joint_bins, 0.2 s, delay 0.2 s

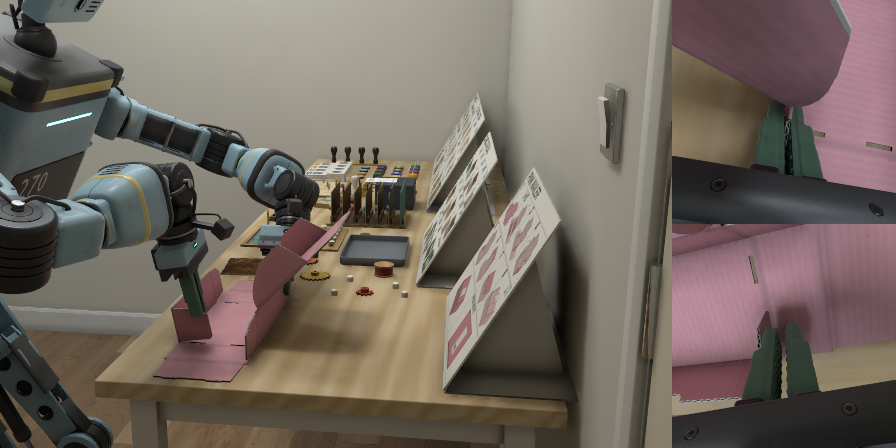R joints 93 44 -80 125 64 -86 78, 425 -141 78, 17 11 -98, 3 -99 -11, 6. L joints 86 40 -76 93 97 -56 -51, 517 94 39, 0 -65 -76, -100 0 0, 3. Torso joints 412. Base. Camera 830 -1364 533, -14 96 -24, 99 15 0

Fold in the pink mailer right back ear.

123 134 132 111 115 164 105 19 129 128 128 129 128 128 129 1 127 128 128 128
